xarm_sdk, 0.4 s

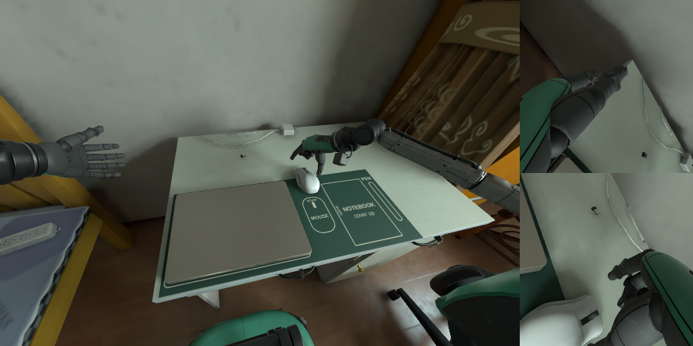R 552 -284 808, 12 -1 -99, 76 64 8, 62, tips 15 -6 124, 15 99 126, 7 44 74, -10 40 67, -21 39 60. L 567 217 941, 41 -88 -25, -60 -47 65, 34, tips 69 -88 87, 32 -133 108, 6 -141 114, -21 -133 109, -46 -112 94. Base. Head -13 36. Camera 176 -20 1219, 65 -18 -74, -22 -97 5
right.set_servo_cartesian([551.8, -284.2, 808.1, 175.4, 4.8, 129.6])
right.set_gripper_position(550)
right.move_thumb(14.7, -5.7, 124.2)
right.move_index(15.1, 99.0, 125.6)
right.move_middle(6.5, 43.9, 73.8)
right.move_ring(-9.9, 40.3, 66.6)
right.move_little(-21.5, 39.1, 60.0)
left.set_servo_cartesian([567.3, 217.5, 941.0, 110.8, -45.7, 10.1])
left.set_gripper_position(300)
left.move_thumb(68.8, -87.9, 86.9)
left.move_index(32.4, -132.9, 107.9)
left.move_middle(6.1, -140.8, 113.8)
left.move_ring(-20.9, -132.9, 109.0)
left.move_little(-45.9, -112.0, 94.2)
base.move(0.0, 0.0, 0.0)
head.move(-12.9, 35.6)

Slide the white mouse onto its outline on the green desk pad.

right.set_servo_cartesian([538.6, -283.5, 811.9, 175.8, 2.3, 111.3])
right.set_gripper_position(547)
right.move_thumb(15.3, -5.0, 124.4)
right.move_index(15.2, 98.1, 125.6)
right.move_middle(6.5, 43.8, 73.3)
right.move_little(-21.3, 39.1, 60.1)
left.set_servo_cartesian([567.5, 217.7, 940.5, 110.8, -45.7, 10.1])
left.move_thumb(68.9, -88.0, 87.0)
left.move_index(32.7, -134.4, 106.4)
left.move_ring(-21.2, -132.2, 108.9)
left.move_little(-45.8, -111.1, 94.3)
